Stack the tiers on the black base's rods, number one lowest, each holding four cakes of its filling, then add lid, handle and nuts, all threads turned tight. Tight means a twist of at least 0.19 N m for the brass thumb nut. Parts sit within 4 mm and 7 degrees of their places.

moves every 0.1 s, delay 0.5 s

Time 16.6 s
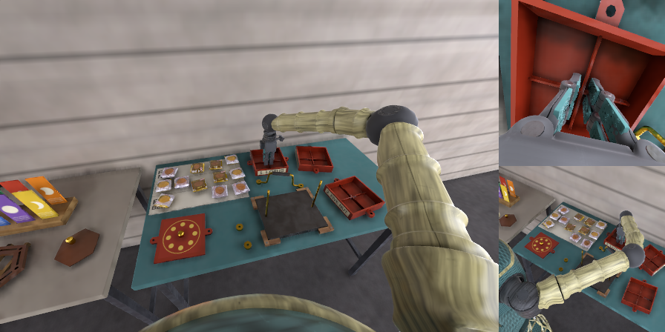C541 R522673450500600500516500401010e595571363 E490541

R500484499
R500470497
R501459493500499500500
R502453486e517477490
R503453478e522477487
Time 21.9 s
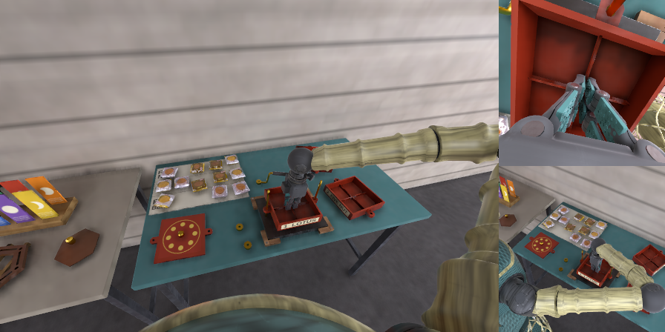C541 R539663366500600499523499403004e645560329 E490541

hold
hold
R499493500
R499483500
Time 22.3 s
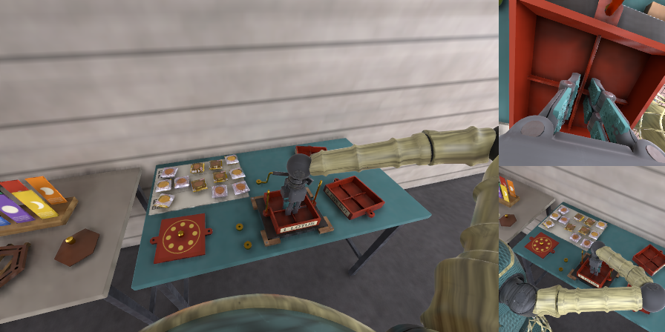C541 R539668366500600499523499403021e644562330 E490541

R498467501
R495456503500499500500
R484453508500495500500e491481503
R471457513500490499500e480480515
R461468518500487499500
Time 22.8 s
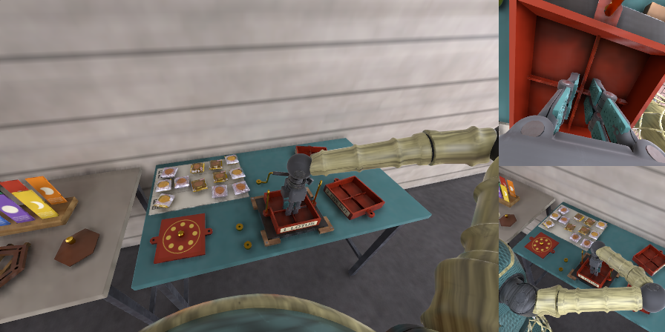C541 R539667366500600499523499403021e644562330 E490541

R454477521500486500500
R450484521500487500500
R448489519500487500514
R447494518500487500500
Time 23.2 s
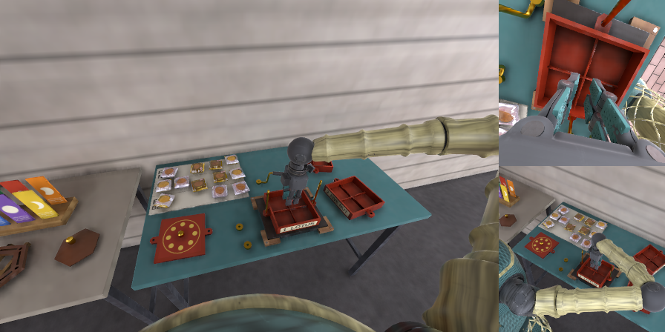C541 R536650368499600500526500403021e644555328 E490541

R446498517501487501521
R446501514501486501500e451503527
R445502512500486500512
R445505511500487500500
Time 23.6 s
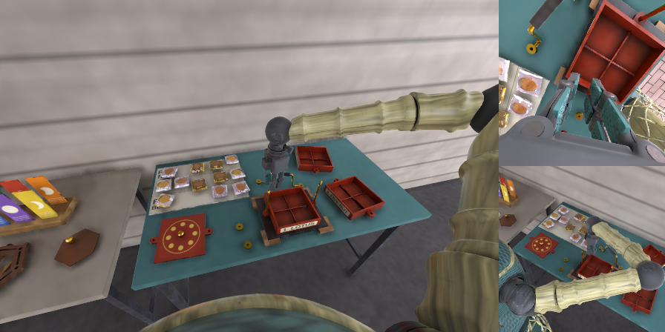C541 R517639376500600500545500411021e627546341 E490541

R444506509501487501512
R445508506501487501500
R445509505501487501510
R445511503501487501500
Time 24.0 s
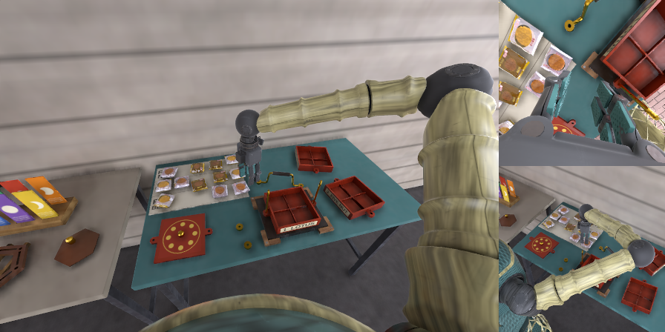C541 R494637384500600500562500422047e605544353 E490541

R445512501501486500500
R446512499500486500500
R446513497500487501500
R447515496501487501500
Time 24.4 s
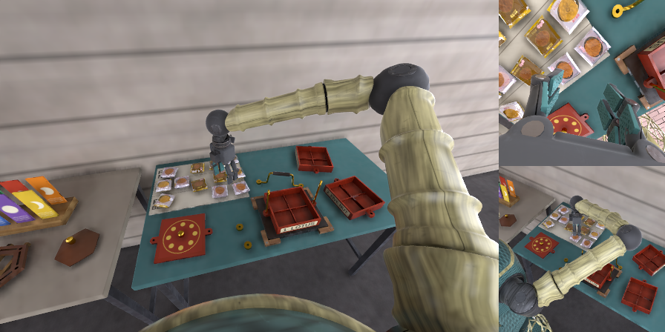C541 R469640387501600499576499436069e582546362 E490541

R447516494501487501500
R447518492501487500500
R448519491501487500500
R452521490501489501500
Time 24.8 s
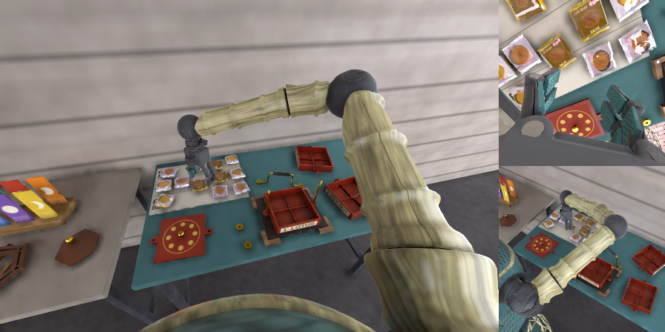C541 R445645388501600499588499453079e558551367 E490541

R458523491501491501500
R473521494
R487517497
R497509500
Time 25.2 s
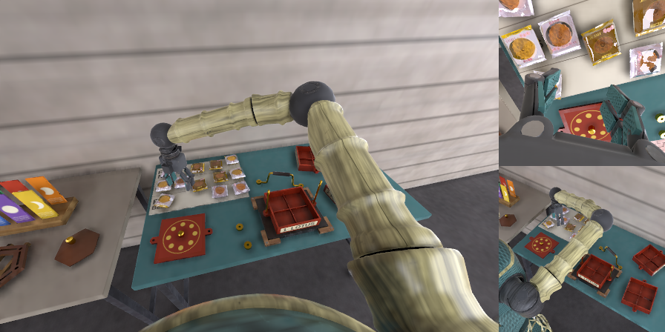C541 R421652385501600499596499471078e535558368 E490541

hold
R501500500
R500500500500499500500
R500500500
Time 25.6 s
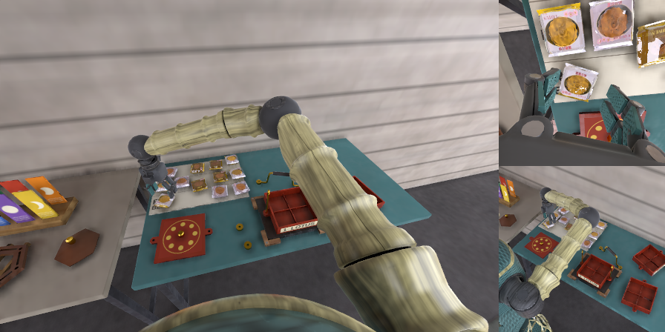C541 R404661381501600500599499484079e518567366 E490541

hold
hold
hold
R501500500
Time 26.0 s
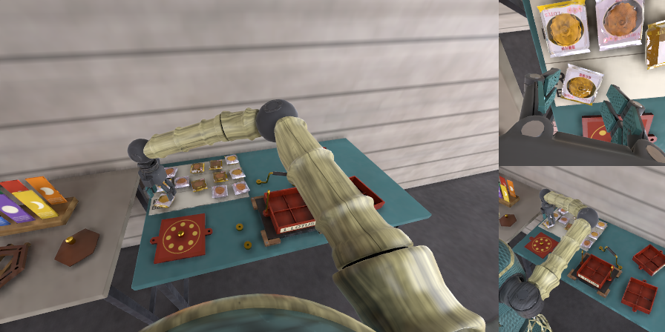C541 R403663381500600500599500484079e517568366 E490541

hold
R501500501
hold
R500500500
hold
R500504498
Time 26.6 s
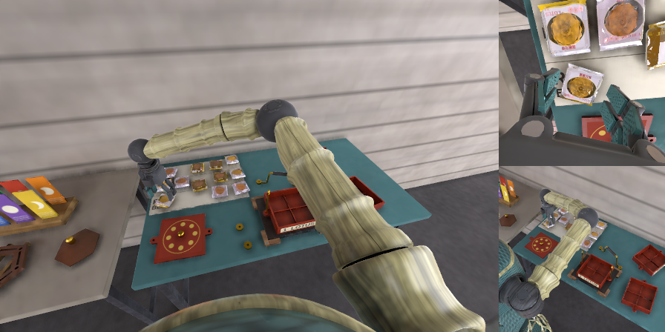C541 R403663381500600500599500485078e517568366 E490541

R499510496
R499516496
R499518498
R500513499500501500500
R500506500
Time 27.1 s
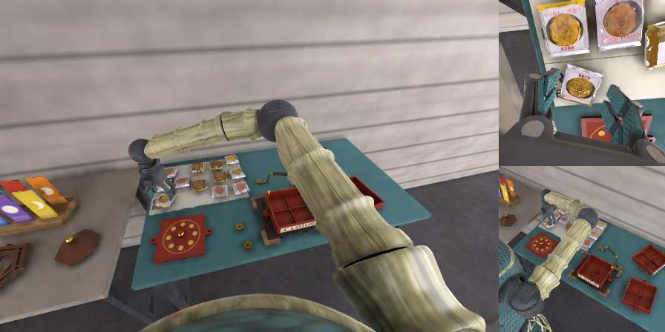C541 R403663381500600500599500485079e517568366 E490541

R500501500
hold
R500500499500500500472
hold
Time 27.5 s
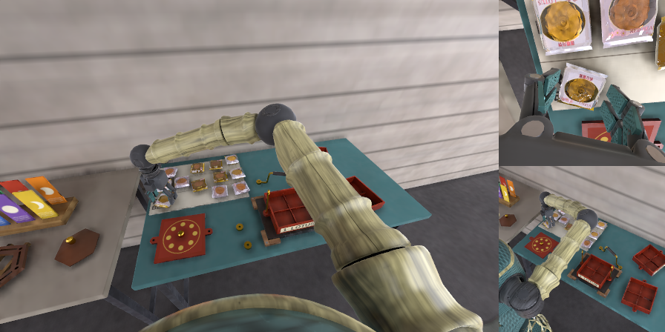C541 R403669380500600500599500485079e516572366 E490541

hold
hold
R500501500500500500495
hold
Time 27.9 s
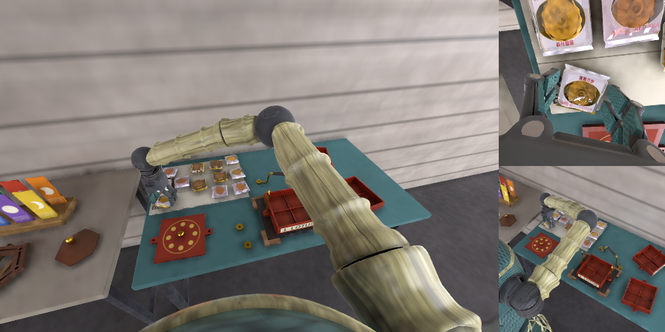C541 R403671380500600500599500484079e516573366 E490541

hold
hold
hold
hold
